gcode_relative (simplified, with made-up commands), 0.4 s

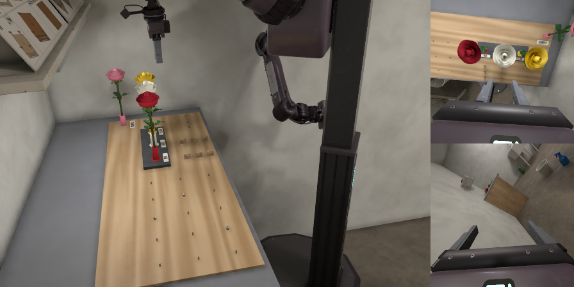R -102 -291 884, -82 -55 -18, -21 57 -79, 110. L 466 189 1214, 0 0 -100, 57 -82 0, 40. Base. Camera -217 1272 1552, 37 -81 -46, -92 -40 -4

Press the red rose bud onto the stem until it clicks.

M2
